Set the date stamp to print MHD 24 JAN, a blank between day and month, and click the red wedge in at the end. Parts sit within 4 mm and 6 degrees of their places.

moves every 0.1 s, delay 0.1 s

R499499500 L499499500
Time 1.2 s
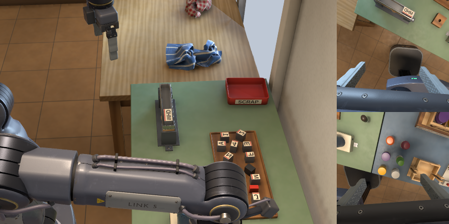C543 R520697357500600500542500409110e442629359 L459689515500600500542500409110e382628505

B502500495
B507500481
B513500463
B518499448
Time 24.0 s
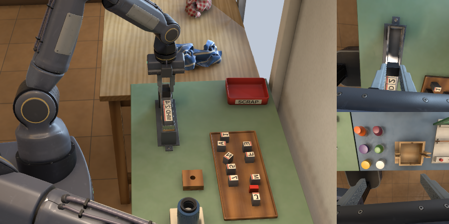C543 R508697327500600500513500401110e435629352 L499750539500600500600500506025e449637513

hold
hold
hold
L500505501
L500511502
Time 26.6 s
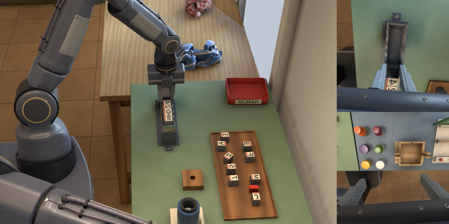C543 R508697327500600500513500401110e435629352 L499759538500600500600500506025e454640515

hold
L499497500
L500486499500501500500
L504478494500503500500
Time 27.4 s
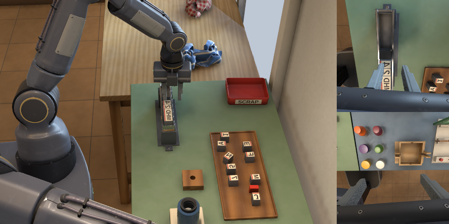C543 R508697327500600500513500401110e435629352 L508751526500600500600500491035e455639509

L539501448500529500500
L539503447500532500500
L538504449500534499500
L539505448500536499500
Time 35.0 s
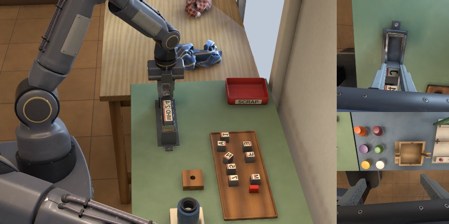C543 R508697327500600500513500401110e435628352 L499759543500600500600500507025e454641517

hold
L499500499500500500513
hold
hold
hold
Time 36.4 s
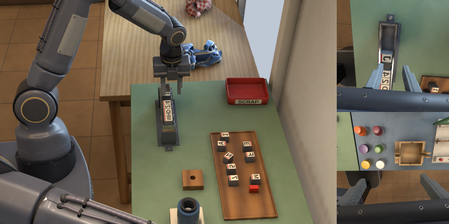C543 R508697327500600500513500401110e435629352 L508751534500600500600500505038e457640511

L544508459500504500500
L543511460500504500500
L542515461500504499500
L542518461500504499500
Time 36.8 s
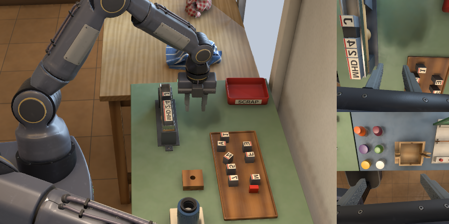C543 R508697327500600500513500401110e435628352 L527755517499600500600501499038e470647503

L535520467500503499500e529525487
L528521474500502500500
L518519483
L511514489500501499500
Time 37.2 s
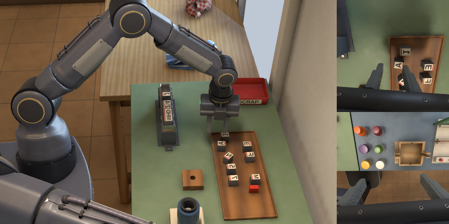C543 R508697327500600500513500401110e435629352 L540764503499600500600501495038e481656497

L504507496
L501502499
hold
hold
hold
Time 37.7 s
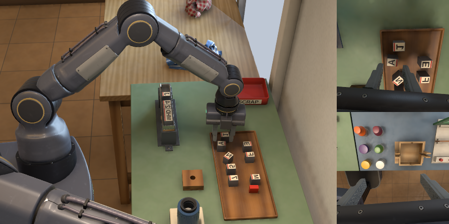C543 R508697327500600500513500401110e435629352 L542767501500600500600500494038e482658496

hold
L498499502
hold
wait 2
L499508500
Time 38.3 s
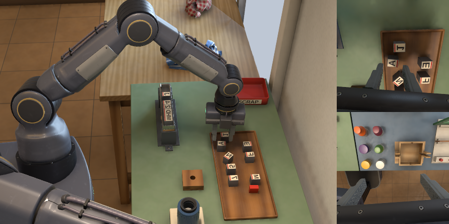C543 R508697327500600500513500401110e435629352 L542767502500600500600500494038e482658497

L499516500
L499518500
L499514500
L499509500
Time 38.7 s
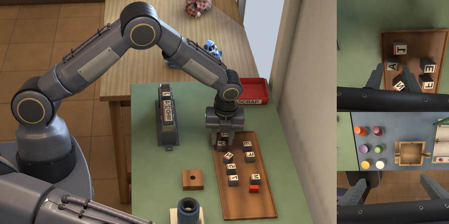C543 R508697327500600500513500401110e435629352 L542773502500600500600500494038e484661497

L499506500500500500482
hold
hold
hold
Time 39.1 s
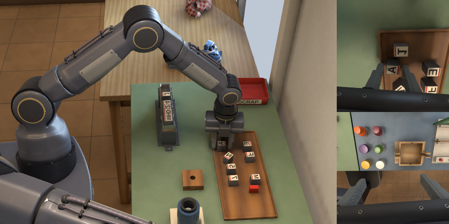C543 R508697327500600500513500401110e435629352 L542775502500600500600500494037e485662497

hold
hold
L499497500
L499486500
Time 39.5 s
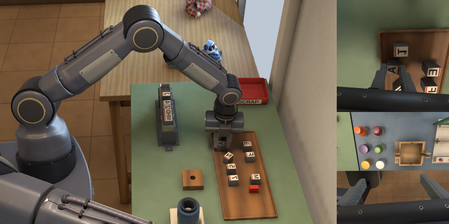C543 R508697327500600500513500401110e435629352 L542775502500600500600500494025e485662497

L498473501500503500500
L493459507500514500500
L487453513499528500500
L482459519499539500500
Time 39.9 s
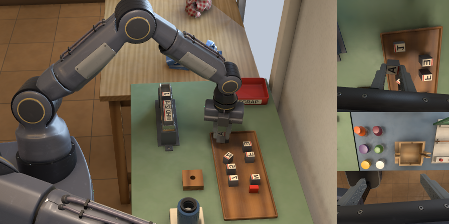C543 R508697327500600500513500401110e435629352 L540760504500600500597500474025e477653500

L478471523500545500500
L476481525501547500500
L476485524500548500500
L477489522500548500500
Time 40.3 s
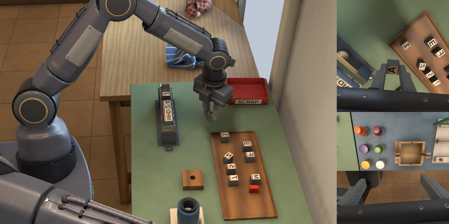C543 R508697327500600500513500401110e435629352 L531750514500600500561500421025e466647510

L478491522500548500500
L479492522500548500500
L479493522500548500500
L479495522501548500500
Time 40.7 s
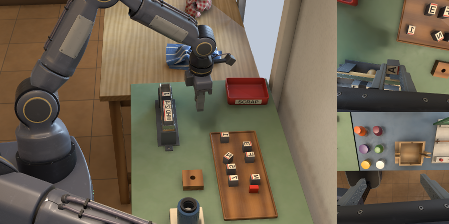C543 R508697327500600500513500401110e435629352 L523747523500600499497499400025e457645519

L478496521501548500500
L478496522500548500500
L476497523500548501500
L475499525500548500500
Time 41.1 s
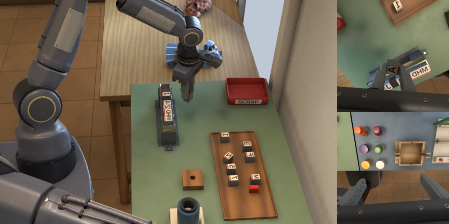C543 R508697327500600500513500401110e435629352 L514746532500600500435500424025e449644525

L473501527500548500500
L472503529500544500500
L471505529500540500500
L477507523500528500500
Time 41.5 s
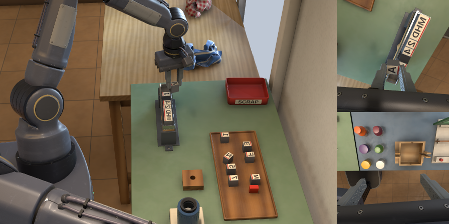C543 R508697327500600500513500401110e435629352 L503747544500600500402500478025e440644530

L484507515500517500500
L492505507501508500500
hold
hold
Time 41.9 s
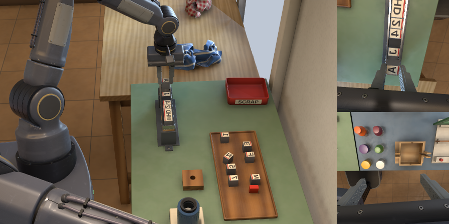C543 R508697327500600500513500401110e435629352 L499750549500600500400500494025e438644532

L499499500
L499500500
L499505500
L499511499
L499514499
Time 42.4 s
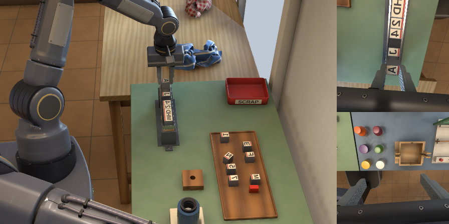C543 R508697327500600500513500401110e435629352 L499751548500600500400500494025e439645532

L499514499
L499512499
L499510498
L499507498
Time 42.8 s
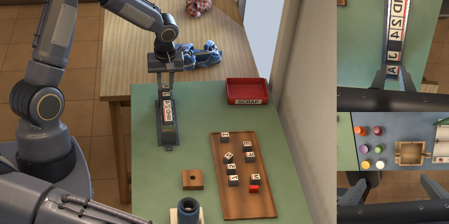C543 R508697327500600500513500401110e435629352 L499757548500600500400500494025e441647534

L500505497
hold
hold
L499500500
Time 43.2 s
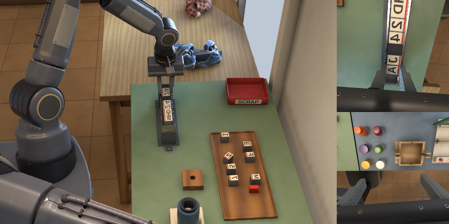C543 R508697327500600500513500401110e435629352 L499759547500600500400500494025e442647534

hold
hold
hold
L499500500500500500513
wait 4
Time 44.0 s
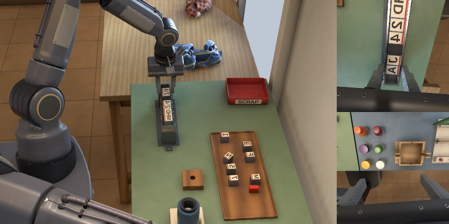C543 R508697327500600500513500401110e435629352 L499759547500600500400500494038e442648534

hold
L499493499
L499482499
L507477490500497500500
L523481473500493499500
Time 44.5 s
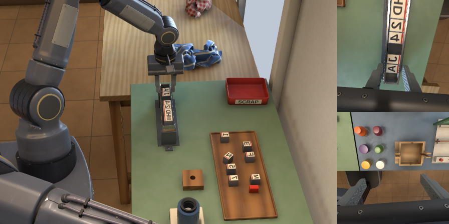C543 R508697327500600500513500401110e435629352 L499754547500600500400500493038e440645532

L535491459500488500500
L539498453500484500500e530507492
L540503452500481500500e534510490
L539506453499479500500
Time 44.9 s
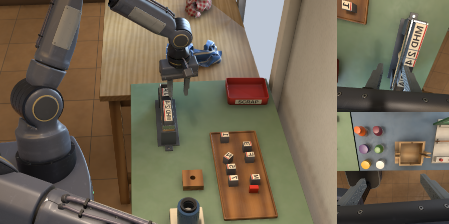C543 R509697327500600500513500401110e435629352 L513751530500600500403500475038e451647528

L539508453499478500500
L539510454500478499500
L538513455500479499500
L537515455500480499500
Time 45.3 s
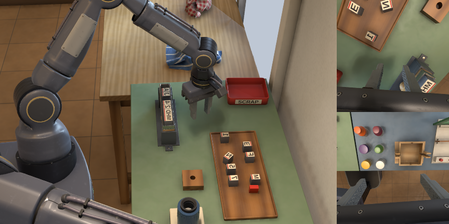C543 R508697327500600500513500401110e435629352 L529755510500600500416500446038e468653519

L534517459500483500500
L529518465500487500500
L521518474500492500500
L514515482500495499500
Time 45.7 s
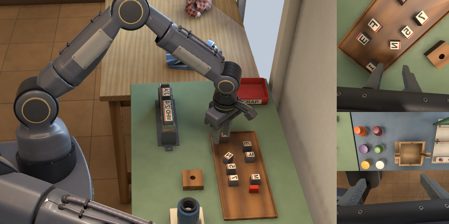C543 R508697327500600500513500401110e435629352 L543763494499600500430499429038e481661509

L507510491
L503504497
hold
hold
